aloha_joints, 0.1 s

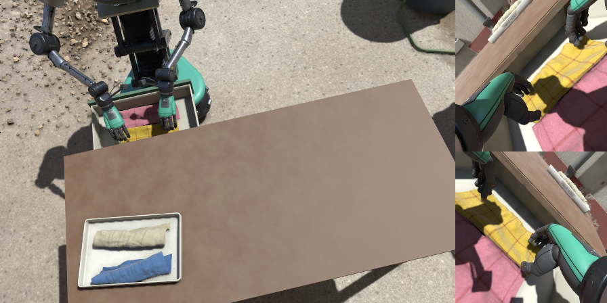R joints 44 35 -57 88 23 -48 39, 586 -117 719, 10 3 -99, 96 25 11, 46, tips 15 16 125, 21 77 126, 4 77 125, -13 78 122, -28 80 109. L joints 29 15 -33 87 9 -56 21, 582 76 719, 10 -3 -99, -97 24 -11, 46, tips 15 -16 125, 21 -77 125, 4 -77 125, -12 -78 122, -27 -80 109. Torso joints 228. Base. Camera 1457 285 2154, -42 2 -91, 19 98 -7
[0.511, 0.256, -0.572, 1.521, 0.162, -0.985, 0.360, 0.48, 0.015, -0.016, 0.125, 0.021, -0.077, 0.125, 0.004, -0.077, 0.125, -0.012, -0.078, 0.122, -0.027, -0.080, 0.109, 0.776, 0.608, -1.001, 1.540, 0.404, -0.838, 0.682, 0.48, 0.015, 0.016, 0.125, 0.021, 0.077, 0.126, 0.004, 0.077, 0.125, -0.013, 0.078, 0.122, -0.028, 0.080, 0.109, 0.228, 0.000, 0.000, 0.000]

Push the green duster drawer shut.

[0.512, 0.259, -0.569, 1.543, 0.166, -1.007, 0.360, 0.48, 0.015, -0.016, 0.124, 0.021, -0.077, 0.125, 0.004, -0.078, 0.126, -0.012, -0.077, 0.121, -0.027, -0.080, 0.109, 0.780, 0.617, -0.996, 1.564, 0.412, -0.857, 0.681, 0.48, 0.015, 0.016, 0.124, 0.021, 0.077, 0.126, 0.004, 0.077, 0.125, -0.013, 0.078, 0.121, -0.027, 0.080, 0.109, 0.228, 0.000, 0.000, 0.000]
